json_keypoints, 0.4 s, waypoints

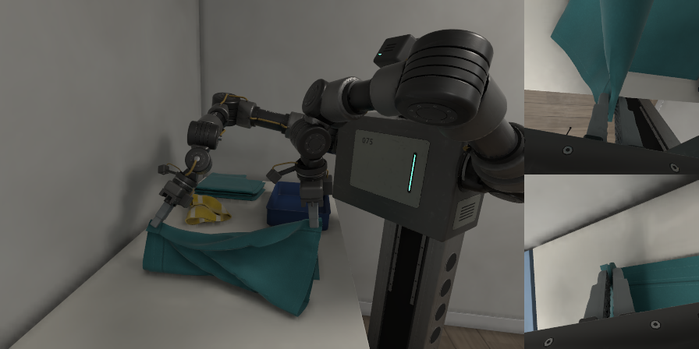R 640 -346 127, 63 0 -78, -54 -72 -43, 6. L 360 -15 200, -23 -7 -97, -66 -72 21, 10. Base. Camera 853 481 503, -54 -79 -27, -83 56 3
{"right": {"points": [564.6, -345.4, 220.2, 646.9, -336.3, 132.4, 632.9, -355.1, 121.2]}, "left": {"points": [387.7, -7.0, 316.2, 350.5, -26.2, 202.8, 370.2, -4.8, 196.6]}, "base": [0.0, 0.0, 0.000]}

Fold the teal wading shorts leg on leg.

{"right": {"points": [593.2, -304.1, 220.1, 674.3, -289.6, 132.0, 662.3, -308.3, 121.3]}, "left": {"points": [392.7, 20.9, 316.5, 358.0, 0.6, 202.7, 373.6, 20.1, 197.4]}, "base": [-4.7, 0.2, -0.068]}
